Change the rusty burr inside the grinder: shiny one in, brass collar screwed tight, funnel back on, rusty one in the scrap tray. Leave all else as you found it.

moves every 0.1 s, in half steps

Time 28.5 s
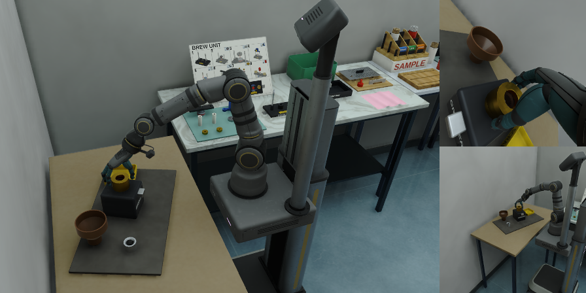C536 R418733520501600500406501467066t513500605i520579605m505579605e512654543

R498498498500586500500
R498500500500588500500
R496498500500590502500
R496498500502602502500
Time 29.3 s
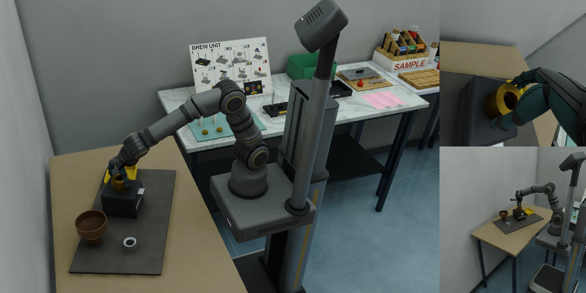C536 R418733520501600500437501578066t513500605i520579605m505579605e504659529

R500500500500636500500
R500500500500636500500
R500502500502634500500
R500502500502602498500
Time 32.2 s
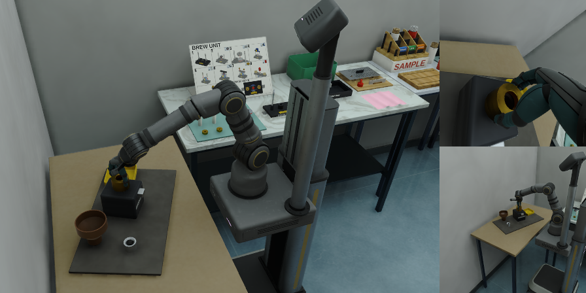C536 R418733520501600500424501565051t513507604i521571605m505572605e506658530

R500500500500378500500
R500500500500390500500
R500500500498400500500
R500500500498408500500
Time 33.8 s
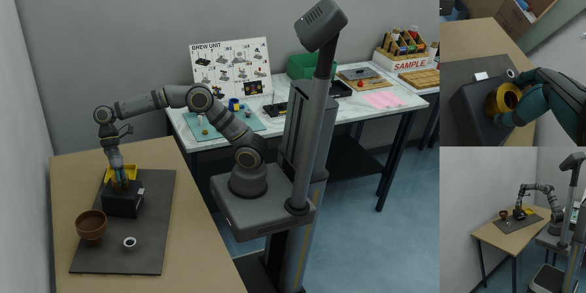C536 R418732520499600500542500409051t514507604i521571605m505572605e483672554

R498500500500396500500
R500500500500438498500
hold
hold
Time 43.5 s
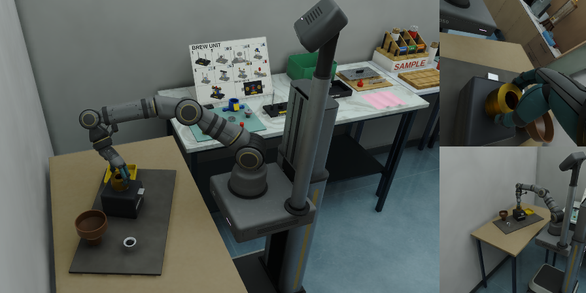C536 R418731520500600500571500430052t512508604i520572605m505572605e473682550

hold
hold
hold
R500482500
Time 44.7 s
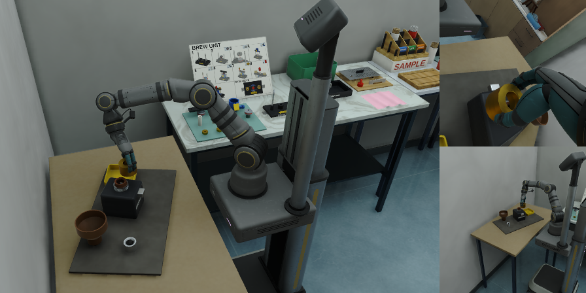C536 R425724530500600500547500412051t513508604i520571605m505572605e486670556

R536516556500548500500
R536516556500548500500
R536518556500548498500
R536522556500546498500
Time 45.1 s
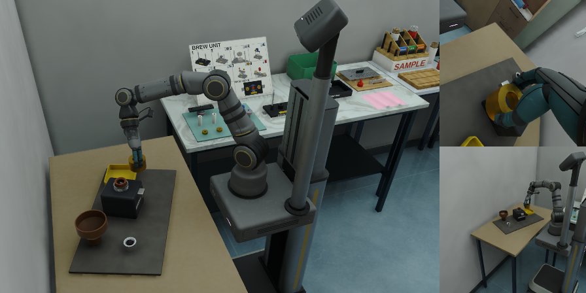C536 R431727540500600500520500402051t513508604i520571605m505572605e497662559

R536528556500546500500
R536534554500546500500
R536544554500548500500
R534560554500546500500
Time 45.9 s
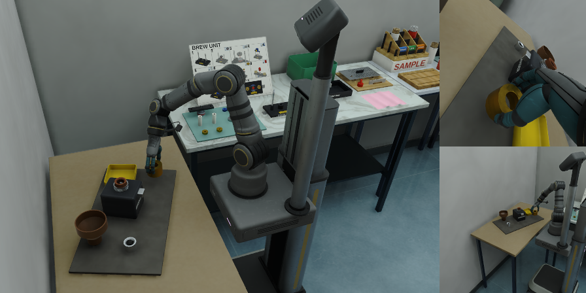C536 R442749557500600499471500404051t513508604i520571605m505572605e507658560

R506576510502508500500
R502552502
R500534500
R500516500500500500500
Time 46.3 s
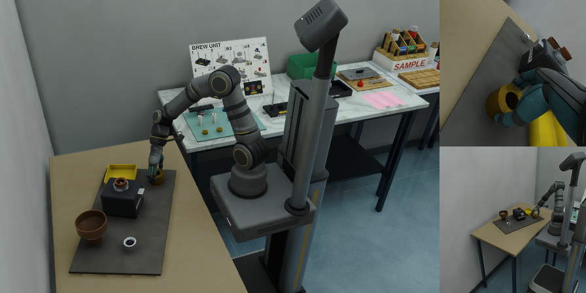C536 R443759557500600500469500405051t513508604i520571605m505572605e504661564

hold
hold
hold
R498502498500502500500t501516499i500493500m500491499
R498502498500504500500t500505500i500498500m500497500
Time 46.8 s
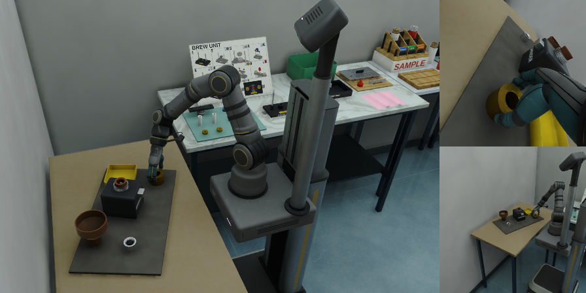C536 R443759558500600500469500405052t513507604i520571605m505572605e503661564

R498500498500506500500t500499500i500501500m500501500
R500494500t500499500i500502500
R500480500t500499500i500502500m500502500
R500462500t500498500i500503500m500502500
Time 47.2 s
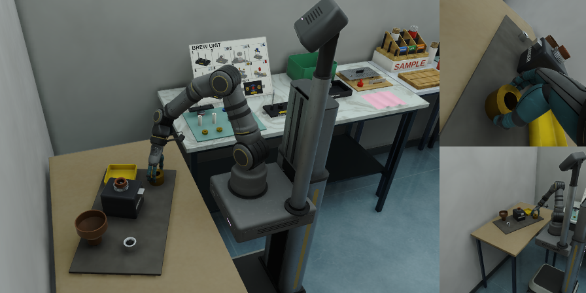C536 R443757557500600500466500406056t513505604i520573605m505574605e504660563

R498436498t500494500i500505500m500506500
R496416496500502500500t500493500i500506500m500507500
R488396484500506500500m500504500
R480388472500512500500t500498500
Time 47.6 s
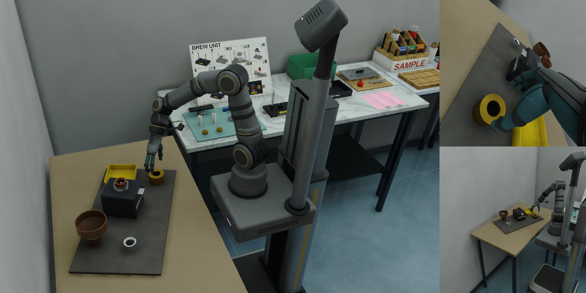C536 R442745557500600500465500406068t513499604i521579605m505580605e510657558

R468392452500518500500
R458406436500524498500
R447426418500530498500
R437446408500534500500
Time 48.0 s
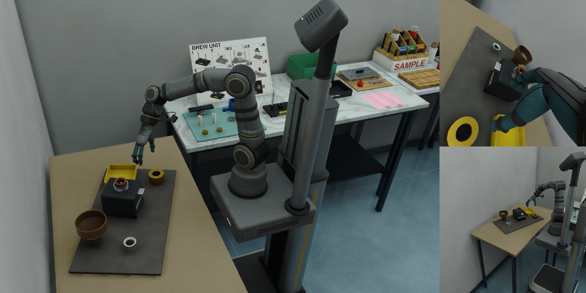C536 R436728547500600501453501412069t513498605i521580605m505580605e515654550

R433464400498538500500
R431476396498538502500
R433484398498538502500
R439492406500536502500
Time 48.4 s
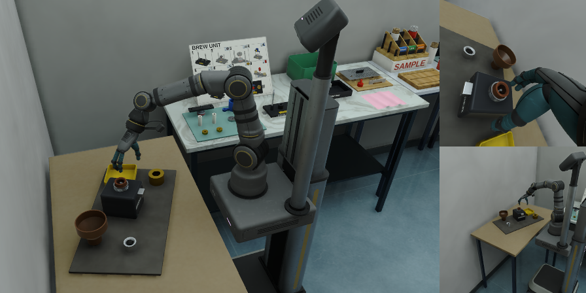C536 R423723527500600500433500426069t513498605i521580605m505580605e514654548

R452510430500528500500
R470526456
R486528480498508500500
hold
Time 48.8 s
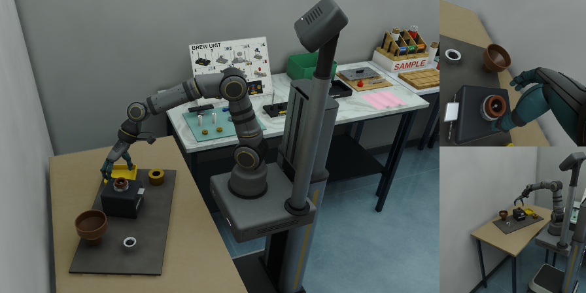C536 R418726520501600500426501433069t513498605i521580605m505580605e509655548

hold
hold
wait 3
R498502502
hold
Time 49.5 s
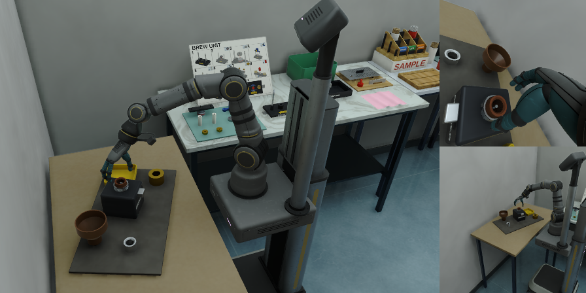C536 R418726520500600500426500433069t513498605i521580605m505580605e509655548

hold
hold
hold
R498514500t500505500i499494500m500494500
R498532500502500502500t500510500m500490500
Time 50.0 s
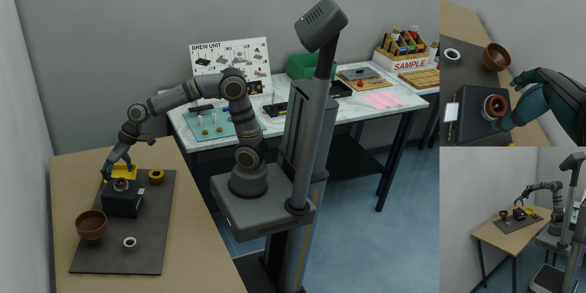C536 R418727520500600500426500433067t513499605i520578605m505579605e509655548

R500546500t500505500i500494500m500495500
R500546500t500504500i500495500m500495500
R500532500i500498500m500499500
Rt500509500i500496500m500495499
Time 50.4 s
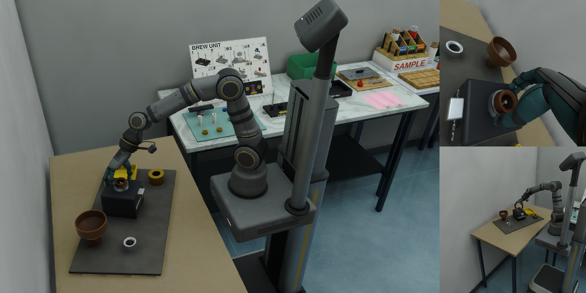C536 R418735520500600500426500433052t513506605i520571605m505571605e507656549

Rt500499500i500499500m500499500
Rt500507500i500495500m500496500
Rt500499500i500501500m500501500
Rt500501500i500497500m500498500
Rt500504500i500495500m500495500
Ri500495500m500495500
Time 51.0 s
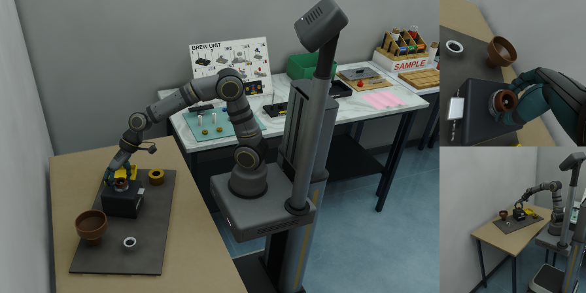C536 R418735520499600500426500433043t513511605i520567605m505567605e506656549

Ri500495500m500495500
Rt500504500i500495500m500495500
Rt500499500i500495500
Ri500501500m500495500
Rt501512498i499495499m500496499
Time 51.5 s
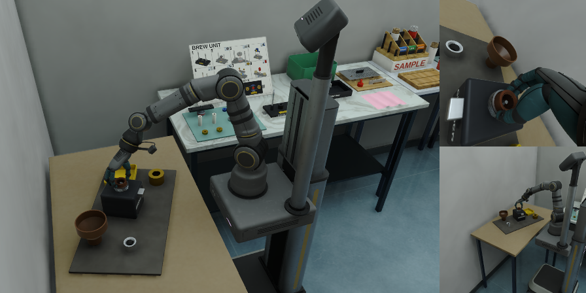C536 R418735519499600500426500433036t513513605i520562605m505561605e506656549

Rt502525494i499489498m500490497
Rt502529491i499486496m500488495
R500498500t502522494i499489497m500490496
R500488500t502523494i498487497m500488496
R500478500t502524493
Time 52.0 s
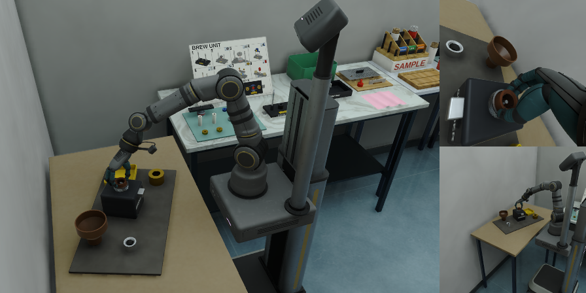C536 R418735520500600500426500433032t513516604i520561605m505561605e507656549

R500468500t502526493i498486497m500487496
R500462500t503529490i498485496m500485494
R500456502t504532489i498483495m500483493
R498454510
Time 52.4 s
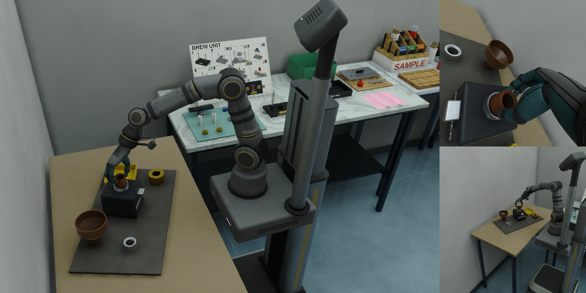C536 R418729520499600500426500433031t512516604i520560605m506560605e509656548

R490466536m499484494
R480480568
R471498600
R467510618
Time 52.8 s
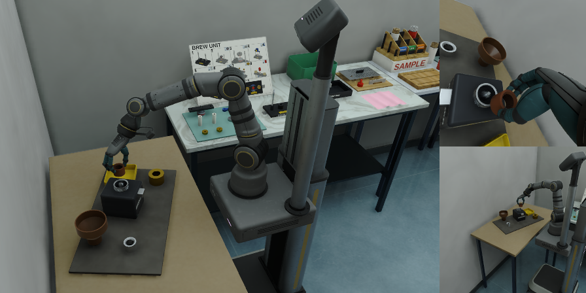C536 R415725529499600500426500433031t512516605i520560605m505560605e508656550

R467522622
R467530620500500498500e460526556
R471546606
R475560592
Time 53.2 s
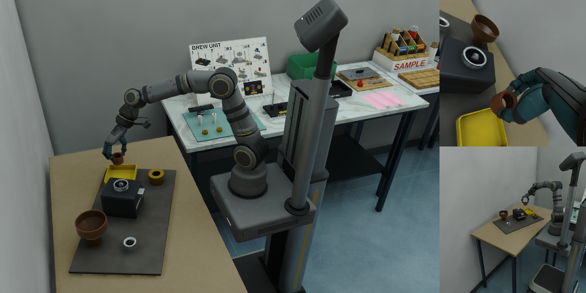C536 R410729547500600500426500433031t512516605i520560605m505560605e501660558

R482576568
R486582548
R492580526
R496566512
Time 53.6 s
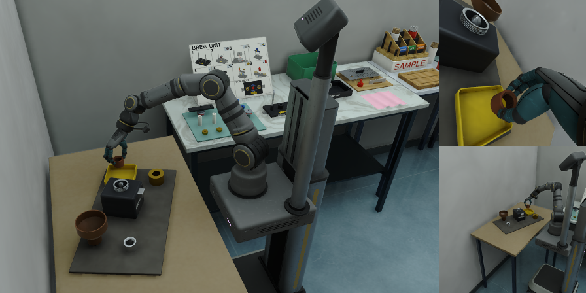C536 R407742559501600500426500433031t513516605i520560605m505560605e495666565

R500540504
hold
R500502500
hold
hold
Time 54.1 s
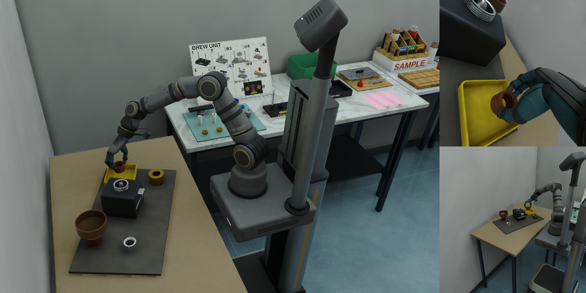C536 R407749560500600500426500433031t513516605i520560605m505560605e493667567

hold
hold
R500498498
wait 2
R500512498
R500528500
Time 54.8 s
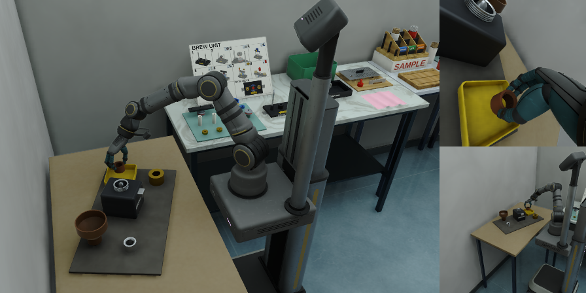C536 R407749559500600500426500433031t513516605i520560605m505560605e493667567

R500544500
R500546500
R500538500t505532488
R500528500
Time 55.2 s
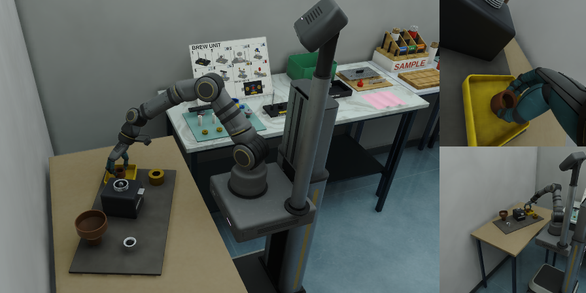C536 R407757559500600500426500433031t513517605i520560605m505560605e491670569

R500516500
hold
hold
Rt501532489
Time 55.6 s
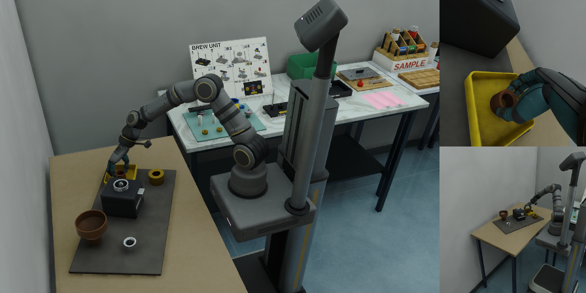C536 R407759559500600500426500433031t515517604i520561605m505560605e490671569

hold
Rt500525493i498487497m500489496
R500500500500498500500t500509498i499496499m500496499
R500498500500496500500t501500500i500501500m500501500
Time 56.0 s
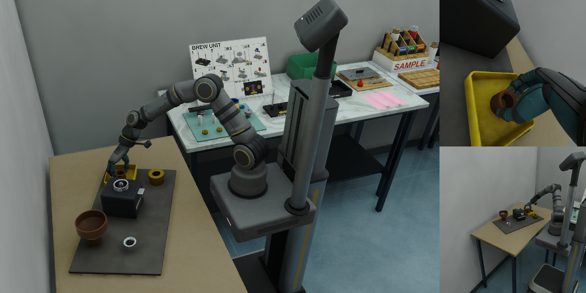C536 R407759559500600500426500433031t515516605i520561605m505560605e490671569

R500498500500494500500t501499500i500501500m500501500
R500494500500494500500t500499500i500502500m500502500
R500480498t500499500i500502500m500502500
R500460498t499495500i500505500m500506500
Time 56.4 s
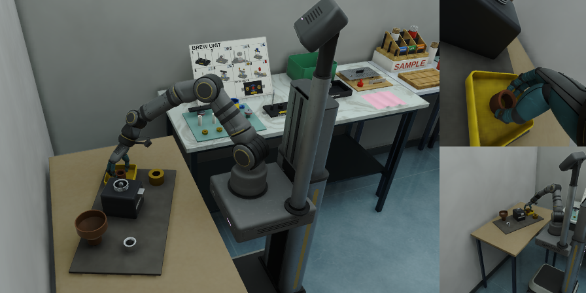C536 R407758559500600500428500431036t516514605i520563605m505562605e490671570

R500430496t498493500i500508500m500508500
R500408494t498495500i500505500m501506500
R504388484500498500500
R508382470500496500500t499500500
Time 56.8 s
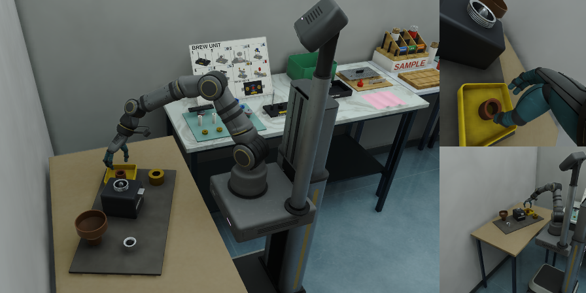C536 R407744558500600500428500430049t514508605i520570605m505570605e495666566

R514386450500494500500m500501500
R518398430500492500500
R525422408498490500500
R529444392498488500500
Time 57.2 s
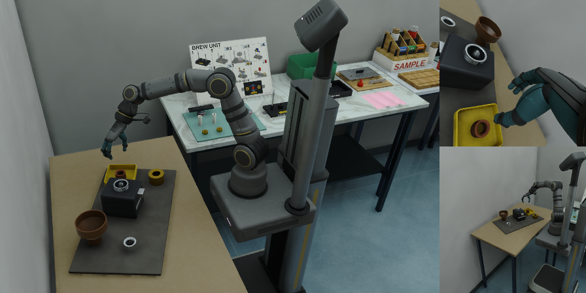C536 R410726548500600500431500427049t513508605i520570605m505570605e501660558

R533470382498486498500
R535490378500486498500
R535508376500486498500
R535516376500486500500
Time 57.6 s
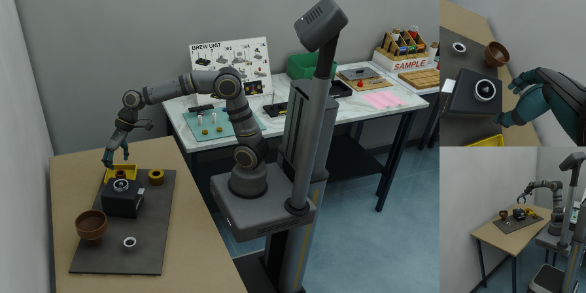C536 R415722530500600500436500423049t513508605i520570605m505570605e506657552

R535522376500486500500
R535524376498486500500
R535524376498488500500
R533524378498488500500
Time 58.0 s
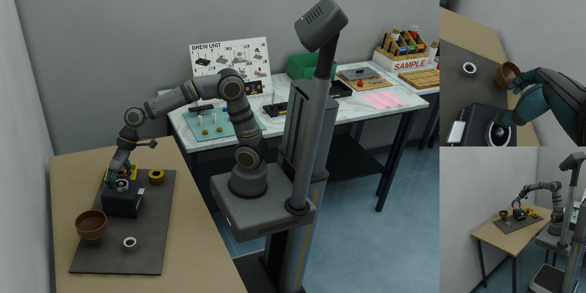C536 R422726509500600500443500418049t513508605i520570605m505570605e507656547

R533530382500488500500
R531536386500486500500
R529550398500488500500
R525562412500490500500
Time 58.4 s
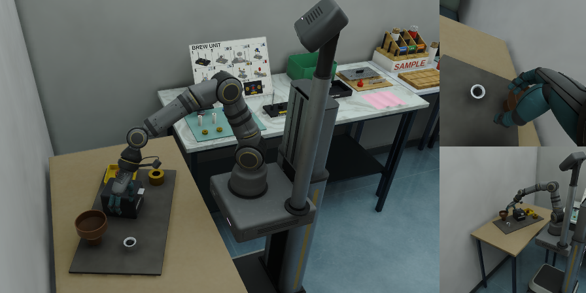C536 R428733486500600500450500413049t513508605i520570605m505570605e503657544

R518576436
R512584456498494500500
R506578476
R502564488
